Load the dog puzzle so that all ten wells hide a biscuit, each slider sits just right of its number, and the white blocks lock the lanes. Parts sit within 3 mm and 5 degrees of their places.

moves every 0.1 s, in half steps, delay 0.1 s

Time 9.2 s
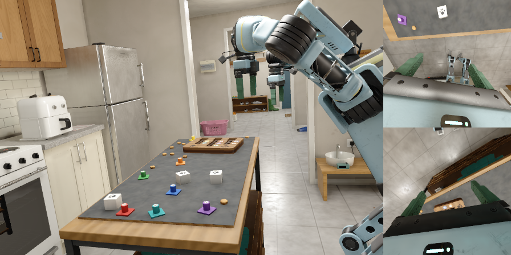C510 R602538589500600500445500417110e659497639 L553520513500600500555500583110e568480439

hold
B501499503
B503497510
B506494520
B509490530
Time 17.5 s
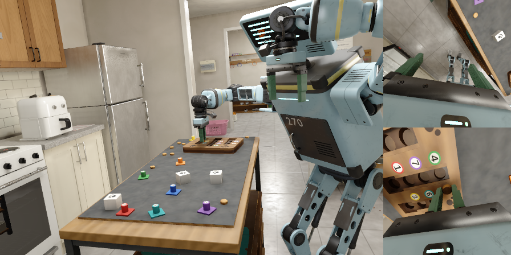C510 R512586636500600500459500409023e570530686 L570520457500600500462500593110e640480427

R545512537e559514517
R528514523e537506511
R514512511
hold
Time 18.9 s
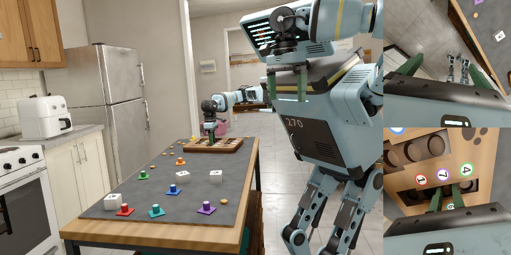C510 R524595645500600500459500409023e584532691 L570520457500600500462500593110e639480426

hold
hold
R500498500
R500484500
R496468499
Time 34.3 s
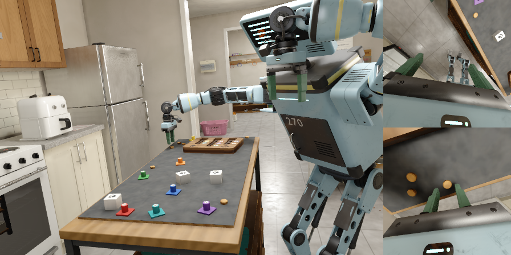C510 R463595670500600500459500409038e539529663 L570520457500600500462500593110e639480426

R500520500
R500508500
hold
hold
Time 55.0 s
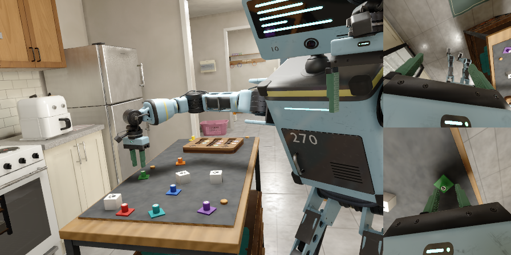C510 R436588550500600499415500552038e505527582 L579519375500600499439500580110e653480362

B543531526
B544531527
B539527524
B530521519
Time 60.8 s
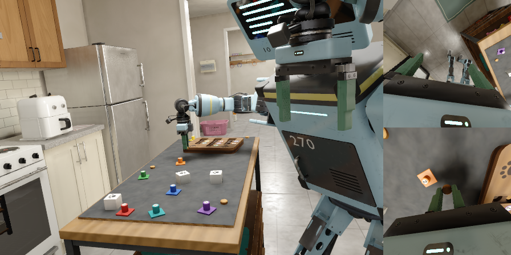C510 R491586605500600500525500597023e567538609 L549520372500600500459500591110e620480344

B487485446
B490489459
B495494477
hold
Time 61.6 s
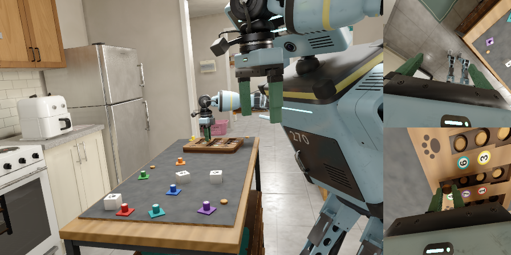C510 R518586634500600500541500591023e594538624 L536520394500600500475500597110e601480354

hold
hold
hold
hold
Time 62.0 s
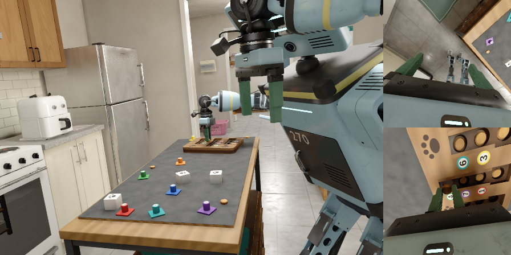C510 R518586634500600500541500591023e594538624 L536520394500600500475500597110e601480354

hold
R504522501
R507540501499502501500
R507542501
R503534500
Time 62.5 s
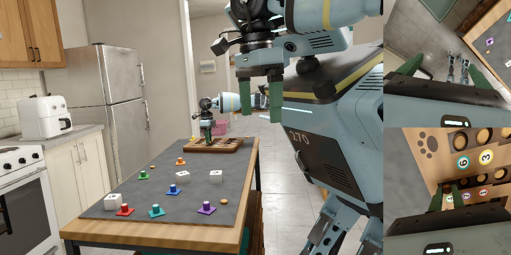C510 R519591634500600500541500591023e595538623 L536520394500600500475500597110e601480354

R500522500
R500512500500498500503
hold
R500498500500500500500
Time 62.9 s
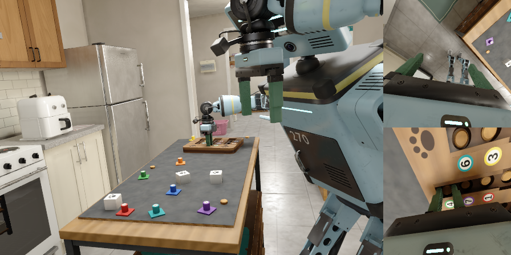C510 R519596634499600499541501591023e595538623 L536520394500600500475500597110e601480354

R500484500e497504500
R497468497e497502500
R482462487e482498501
R462466473e463490503
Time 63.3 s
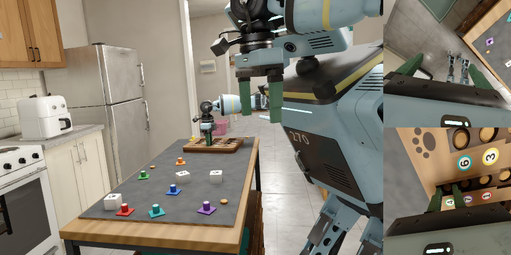C510 R519593634499600499541501591026e595538623 L536520394500600500475500597110e601480354

R438478455e441484503
R419488442500500500512e422482499
R412494435e412482495
R411496437500500500500
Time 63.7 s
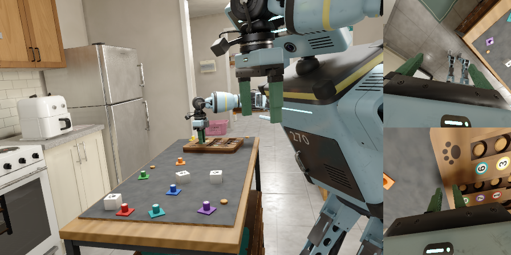C510 R509588627500600499541501591026e584536624 L536520394500600500475500597110e601480354

R412502435
R412500435
R412500435
R411500437
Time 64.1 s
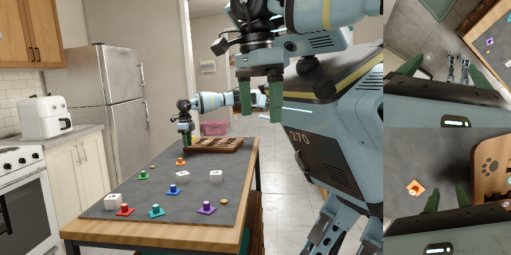C510 R487587611500600499541501591038e564530620 L536520394500600500475500597110e601480354

R412500435
R412500435
R411500437501500501500e408482439
R412502438
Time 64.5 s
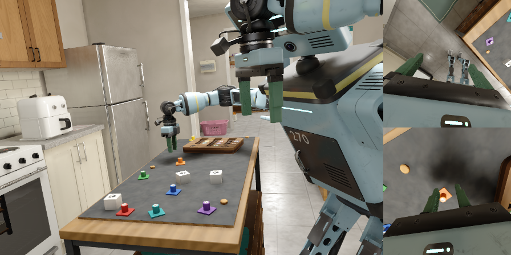C510 R468587597500600499541501591038e544526611 L536520394500600500475500597110e601480354

R419500442
R431504448
R446508461
R462510473
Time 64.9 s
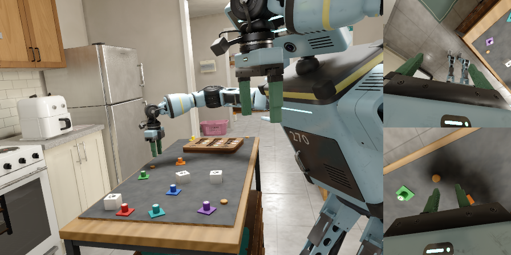C510 R451587585500600500541500591038e527524596 L536520394500600500475500597110e601480354

R482506487
hold
hold
R499516501
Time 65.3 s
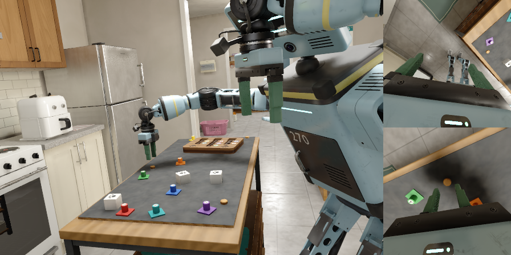C510 R446589581500600500541500591038e522525590 L536520394500600500475500597110e601480354

R499534501
R500548500
R500548500
R500538500
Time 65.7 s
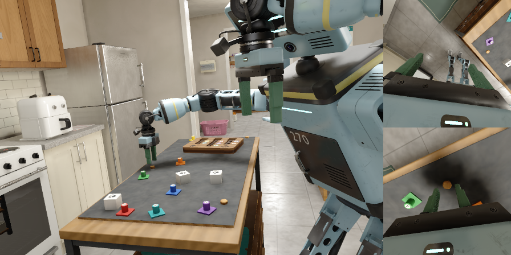C510 R446595581500600500541500591038e521528589 L536520394500600500475500597110e601480354

R500520500
R500508500
hold
hold
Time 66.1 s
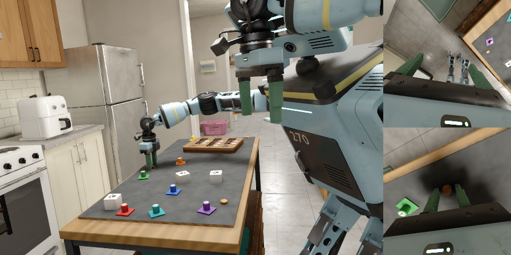C510 R446600581500600500541500591038e521530589 L536520394500600500475500597110e601480354

R500500500500500500482
hold
hold
hold
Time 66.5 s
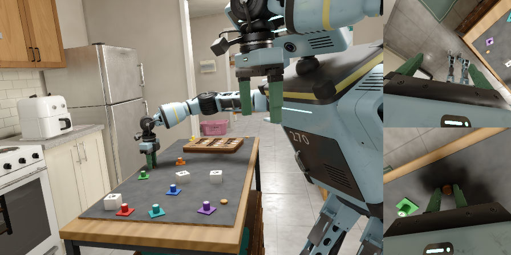C510 R446600581500600500541500591030e521530589 L536520394500600500475500597110e601480354

R500498500
R500492500
R501482501
R507462504
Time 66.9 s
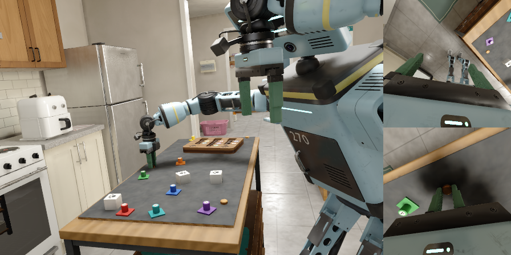C510 R446599581500600500541500591023e521530589 L536520394500600500475500597110e601480354

R518444510
R545440525
R572446541e569474575
R592466552e585484582
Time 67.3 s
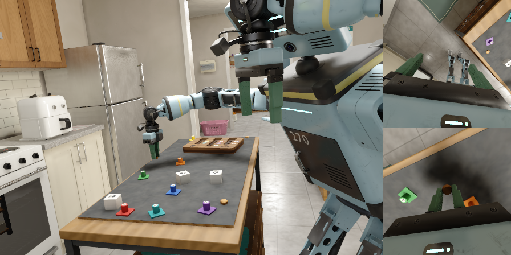C510 R450589584499600500541500591023e526525595 L536520394500600500475500597110e601480354

R599486553
R601498555
R601500555
R599500556
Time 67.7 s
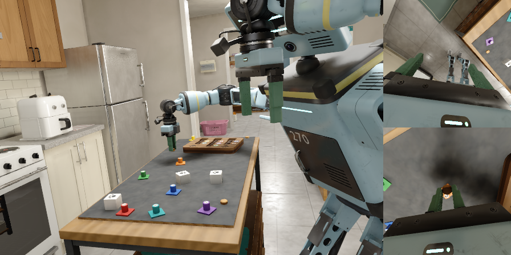C510 R471585595499600500541500591023e546525612 L536520394500600500475500597110e601480354

R601500555
R601500555
R599500556e599534522
R599500556e600538515
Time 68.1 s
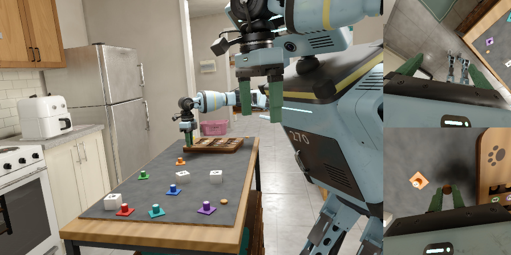C510 R495585609499600500541500591023e569531622 L536520394500600500475500597110e601480354

R599500553e599534508
R601500555e598528501
R601500555e596526494
R599500553e595510490
